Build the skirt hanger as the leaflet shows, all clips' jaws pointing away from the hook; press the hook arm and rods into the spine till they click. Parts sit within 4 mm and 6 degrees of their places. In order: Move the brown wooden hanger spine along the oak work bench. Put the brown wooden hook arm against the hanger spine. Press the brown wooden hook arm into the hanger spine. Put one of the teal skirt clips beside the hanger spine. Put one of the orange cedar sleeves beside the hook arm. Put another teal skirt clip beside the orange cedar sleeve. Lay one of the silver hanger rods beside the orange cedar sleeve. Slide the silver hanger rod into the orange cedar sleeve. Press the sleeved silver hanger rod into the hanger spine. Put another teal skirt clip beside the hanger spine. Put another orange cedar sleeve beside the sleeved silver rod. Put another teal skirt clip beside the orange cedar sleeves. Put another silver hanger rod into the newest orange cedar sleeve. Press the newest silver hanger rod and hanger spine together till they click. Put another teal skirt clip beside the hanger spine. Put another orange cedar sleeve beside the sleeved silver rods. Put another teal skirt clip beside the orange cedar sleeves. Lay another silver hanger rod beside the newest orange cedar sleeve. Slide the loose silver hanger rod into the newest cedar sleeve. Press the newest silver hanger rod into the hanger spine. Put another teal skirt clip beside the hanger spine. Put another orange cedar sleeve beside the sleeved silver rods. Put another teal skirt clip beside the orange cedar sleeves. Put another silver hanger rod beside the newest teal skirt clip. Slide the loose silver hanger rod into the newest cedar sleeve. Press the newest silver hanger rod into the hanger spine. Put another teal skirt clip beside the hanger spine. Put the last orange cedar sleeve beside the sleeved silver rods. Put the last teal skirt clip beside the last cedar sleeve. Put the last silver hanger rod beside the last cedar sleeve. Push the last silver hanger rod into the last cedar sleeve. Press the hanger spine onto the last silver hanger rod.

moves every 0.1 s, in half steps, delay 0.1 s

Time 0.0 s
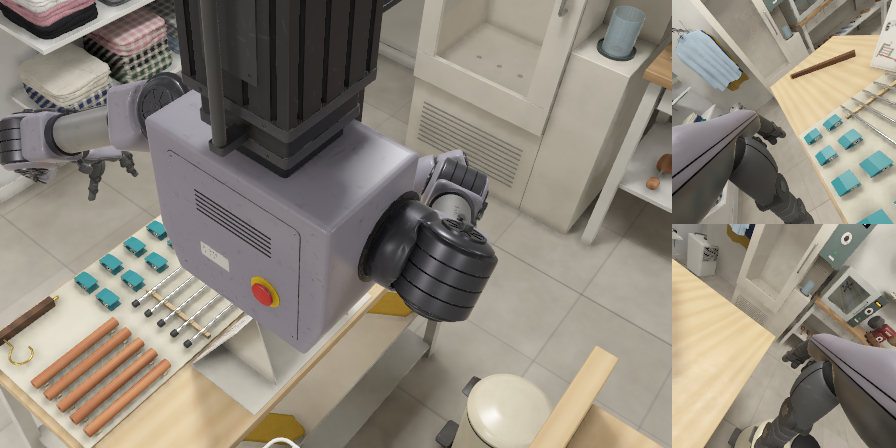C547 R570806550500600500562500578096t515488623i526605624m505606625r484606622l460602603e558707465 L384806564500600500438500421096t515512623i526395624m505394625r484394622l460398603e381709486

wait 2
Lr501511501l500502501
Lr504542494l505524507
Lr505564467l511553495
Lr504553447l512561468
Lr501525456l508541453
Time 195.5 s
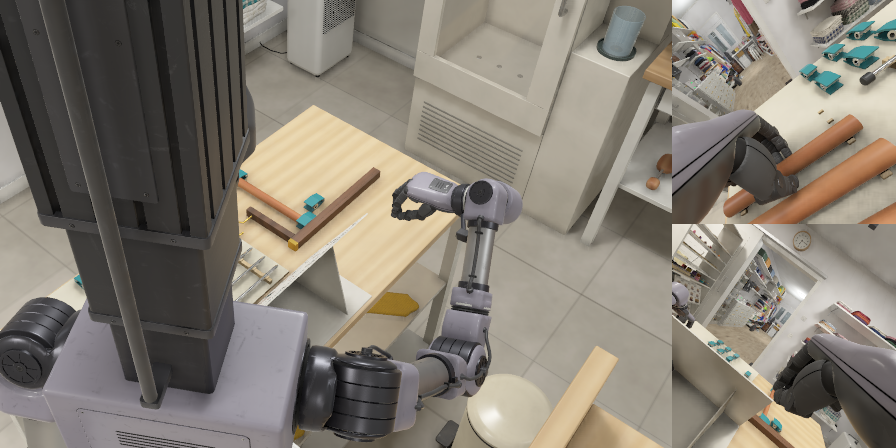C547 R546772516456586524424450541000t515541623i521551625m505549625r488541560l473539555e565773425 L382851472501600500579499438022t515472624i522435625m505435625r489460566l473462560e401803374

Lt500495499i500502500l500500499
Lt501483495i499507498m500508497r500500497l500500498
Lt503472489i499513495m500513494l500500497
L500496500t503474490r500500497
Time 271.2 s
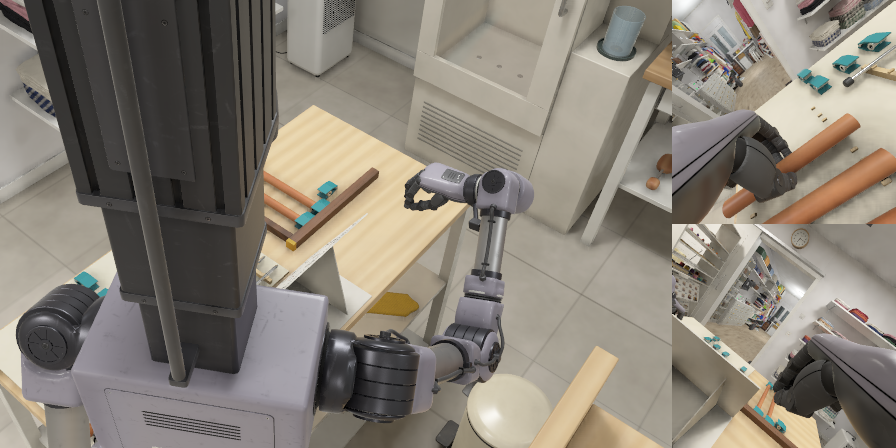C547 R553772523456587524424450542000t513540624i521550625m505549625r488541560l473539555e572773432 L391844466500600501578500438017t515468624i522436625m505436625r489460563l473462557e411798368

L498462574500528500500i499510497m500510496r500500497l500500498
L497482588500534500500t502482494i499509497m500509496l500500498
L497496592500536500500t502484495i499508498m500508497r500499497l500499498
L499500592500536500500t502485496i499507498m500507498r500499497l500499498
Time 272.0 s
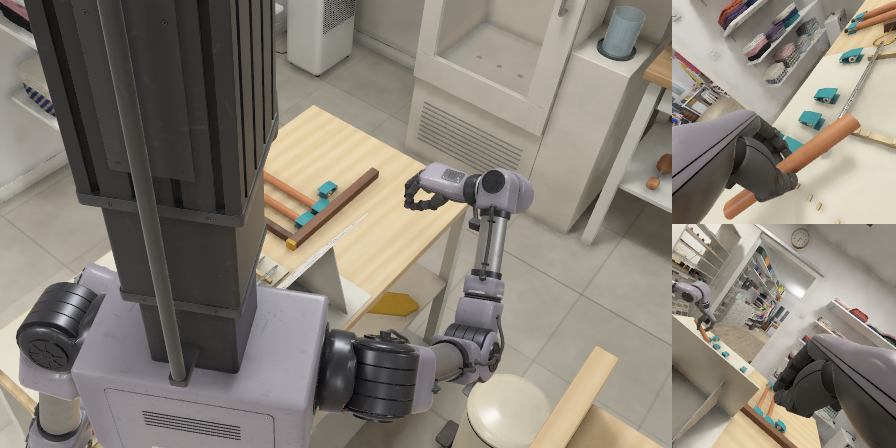C547 R552772523456587524424450542000t513540624i521550625m505549625r488541560l473539555e572773432 L390837502500600500540500408018t515469624i522436625m505436626r488458556l473461552e396803398

L502502504500502500500t501489497
Lt501486496m500506498l500499499
Lt502483495i499508498m500508497
Lt502481494 B503501497
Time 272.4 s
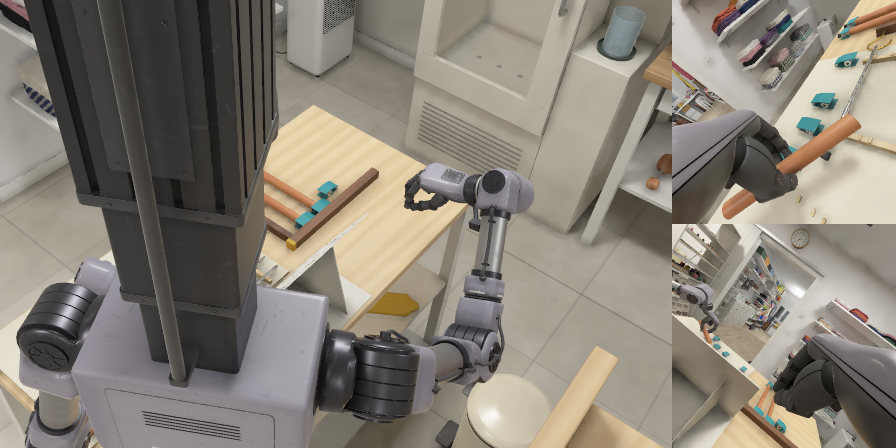C547 R553772523456587524424450542000t513540624i521550625m505549625r488541560l473539555e572773432 L390837505500600500537500407018t515470624i522436625m505437625r488457556l472460551e395803401

B511503489
Lt502483495 B522507478
B533510466
B542512456
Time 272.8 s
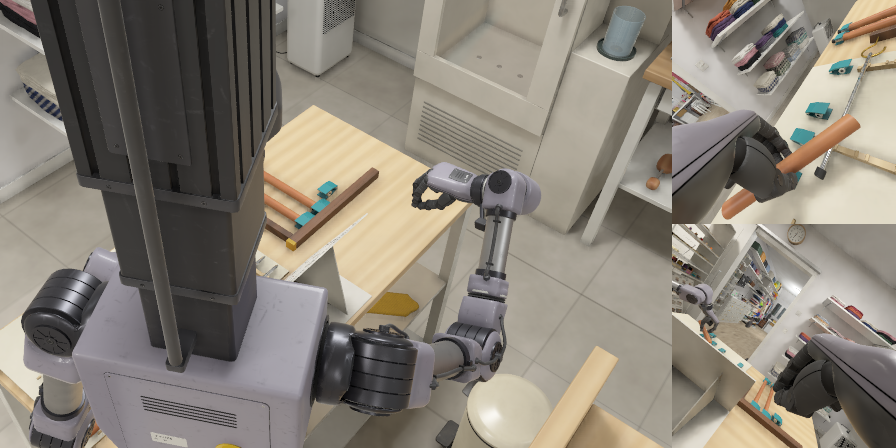C547 R558772525458587526426450546000t513540624i521550625m505549625r488541560l473539555e573773434 L395838515500600500533500405018t515469624i522436625m505436625r488457556l472460551e395803409

Lt501485495 B551514448
Lt501485496 B557515442
Lt501486496i499507498m500507498 B561516438
B562516437
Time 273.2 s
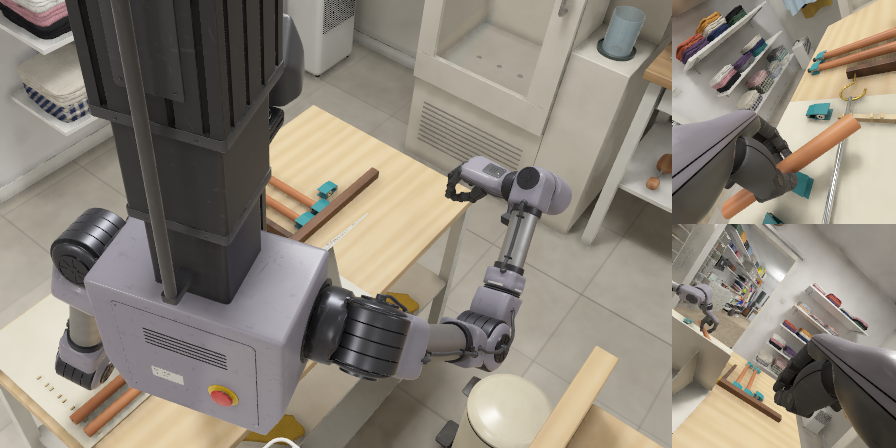C547 R578772532462587533435450557000t513540624i521550625m505549625r488541560l473539555e577773439 L415837549500600500517500401018t515469624i522436625m505436625r488457556l472460551e398803442

B562516437
Lt502487496 B558515440
Li500506498m500506497 B553514445
Lt501488496 B546512452
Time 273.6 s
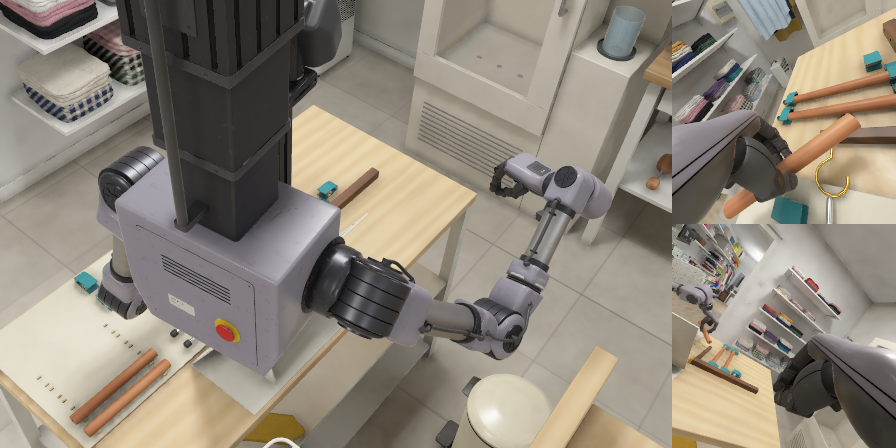C547 R603772537469587540447450568000t513540624i521550625m505549625r488541560l473539555e584773445 L446837584500600500498500400018t515469624i522436625m505436625r488457556l472460551e408803482

Lt501488497 B537510462
Lt501487496 B527508472
Lt501484495i499508498m500508497 B516505483
Lt502482495
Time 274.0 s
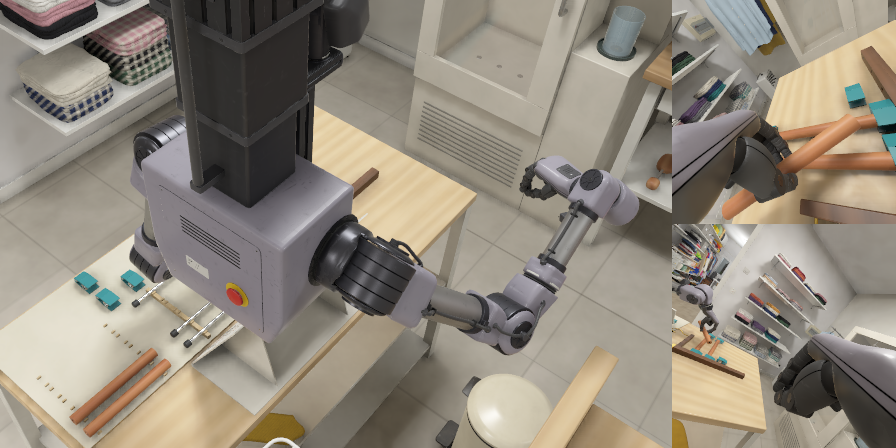C547 R617772537474587543454450573000t513540624i521550625m505549625r488541560l473539555e589773448 L466837601500600500487500401018t515470624i522436625m505437625r488457556l472460551e419803507

hold
Lt502483495
Lt501485495
Lt501486496i499507498m500507498
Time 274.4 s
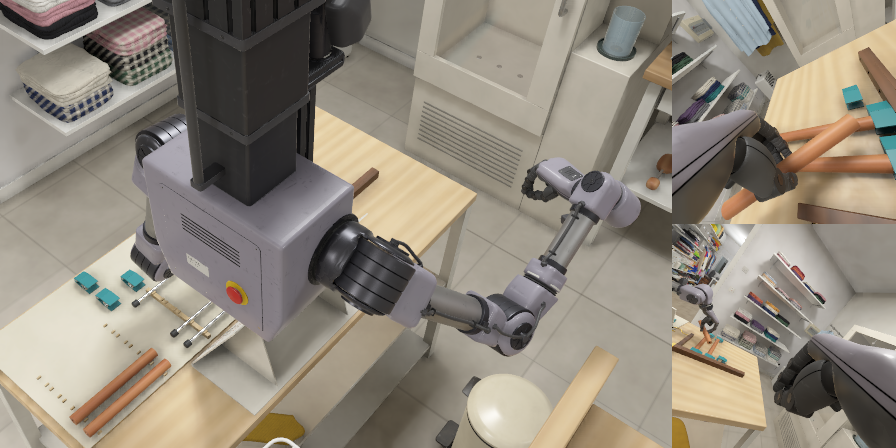C547 R617772536474587542454450574000t513540624i521550625m505549625r488541560l473539555e590773448 L466838600500600500487500401018t515469624i522436625m505437625r488457556l472460551e420803508

Lt501487496
Lm500506498
Lt501488496i500506498
Lt501489497
hold
